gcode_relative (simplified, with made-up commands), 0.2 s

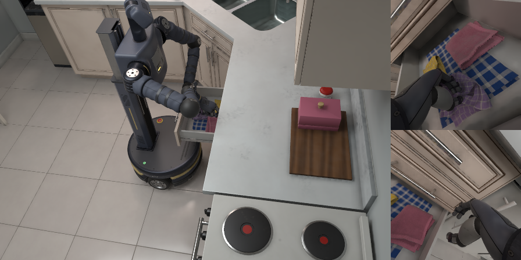R 405 -71 692, 7 0 -100, 100 1 7, 44, tips 15 17 125, 24 76 126, 6 76 125, -10 40 66, -22 40 59. L 282 132 474, -14 0 -99, -99 -1 14, 9, tips 15 -34 125, 23 -58 125, 6 -57 125, -10 -40 66, -21 -39 60. Base. Camera 765 -1379 2196, -22 60 -77, 97 21 -11

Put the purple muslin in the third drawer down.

T1 G91 G1 X0.0 Y0.0 Z0.0 A0.0 B0.0 C0.0 S43.8
T2 G91 G1 X2.7 Y0.1 Z0.7 A0.0 B0.0 C0.0 S0.0
T2 M100 (thumb) -0.1 -3.5 0.1
T2 M100 (index) 0.0 3.0 0.1
T2 M100 (middle) 0.0 3.0 0.0
